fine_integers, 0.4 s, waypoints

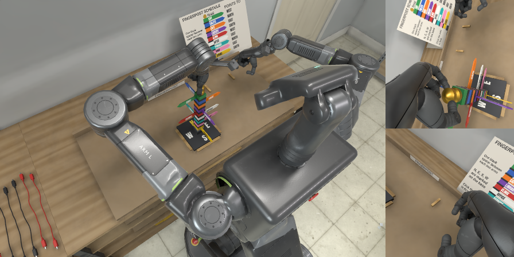R 471 -341 178, -10 29 -95, 94 34 0, 25, tips 16 19 106, 16 75 108, 6 43 74, -10 40 66, -21 39 60. L 401 -45 313, -12 21 -97, -72 66 22, 13, tips 18 -27 106, 18 -65 108, 7 -45 63, -10 -43 56, -22 -42 51. Base. Camera -76 328 1004, 43 -31 -85, -57 -82 1
47128,-34052,17820,-16502,-23529,-2615,2532,1613,1885,10628,1631,7495,10785,644,4338,7371,-955,4041,6620,-2124,3879,5958,40076,-4474,31300,12396,-28370,-3676,1265,1787,-2732,10633,1798,-6516,10761,657,-4478,6288,-1015,-4300,5590,-2194,-4201,5097,0,0,0

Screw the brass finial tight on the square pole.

47161,-34065,17843,-16507,-23535,-2612,2564,1585,1812,10628,1602,7508,10764,645,4317,7341,-957,4048,6592,-2092,3890,5895,40381,-4659,31199,-1340,-32014,-3620,0,1787,-3723,10224,1984,-5326,10264,659,-4461,6264,-1023,-4355,5570,-2154,-4202,5082,3,-5,-1
